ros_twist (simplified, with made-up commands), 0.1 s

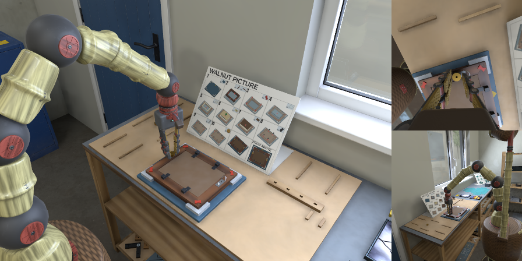R 580 49 855, 0 0 -100, 96 -28 0, 28. Camera -37 -628 1597, 61 54 -58, 66 -75 -2

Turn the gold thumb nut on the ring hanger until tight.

twist: {linear: {x: -0.005, y: -0.003, z: 0.002}, angular: {x: -0.01, y: 0.02, z: 2.13}}
gripper: {position: 0.028}
